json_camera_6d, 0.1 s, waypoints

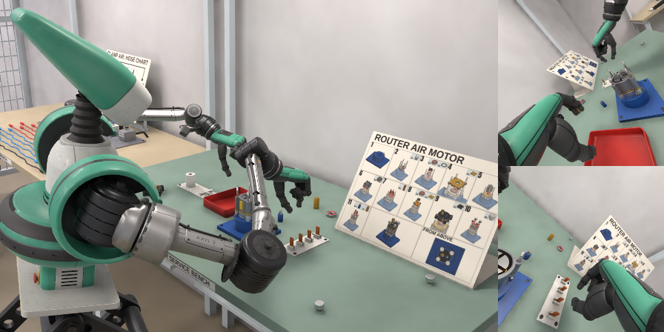R 119 102 1466, 21 91 37, 77 -38 51, 8, tips 15 29 124, 16 61 125, 6 44 74, -10 41 66, -22 39 60. L -27 12 1710, 31 93 20, -86 18 48, 68, tips 15 -5 125, 24 -88 126, 6 -88 126, -10 -40 66, -21 -39 59. Base. Camera 722, 1 -94 -34
{"right": {"position": [0.119, 0.102, 1.466], "rotation": [-0.599, -0.181, 0.780, 0.773, -0.383, 0.506], "gripper": 0.008, "thumb": [0.015, 0.029, 0.124], "index": [0.016, 0.061, 0.125], "middle": [0.006, 0.044, 0.074], "ring": [-0.010, 0.041, 0.066], "little": [-0.022, 0.039, 0.060]}, "left": {"position": [-0.027, 0.012, 1.710], "rotation": [-0.405, 0.324, -0.855, -0.860, 0.183, 0.477], "gripper": 0.068, "thumb": [0.015, -0.005, 0.125], "index": [0.024, -0.088, 0.126], "middle": [0.006, -0.088, 0.126], "ring": [-0.010, -0.040, 0.066], "little": [-0.021, -0.039, 0.059]}, "base": [0.000, 0.000, 0.000]}

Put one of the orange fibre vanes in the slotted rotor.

{"right": {"position": [0.136, 0.103, 1.479], "rotation": [-0.600, -0.160, 0.784, 0.775, -0.362, 0.519], "gripper": 0.007, "thumb": [0.015, 0.031, 0.124], "index": [0.015, 0.062, 0.126], "middle": [0.006, 0.043, 0.075], "ring": [-0.010, 0.041, 0.064], "little": [-0.021, 0.039, 0.060]}, "left": {"position": [-0.027, 0.013, 1.710], "rotation": [-0.409, 0.325, -0.853, -0.858, 0.181, 0.481], "gripper": 0.069, "thumb": [0.015, -0.005, 0.125], "index": [0.024, -0.088, 0.126], "middle": [0.006, -0.088, 0.126], "ring": [-0.010, -0.040, 0.066], "little": [-0.021, -0.039, 0.059]}, "base": [0.000, 0.000, 0.001]}
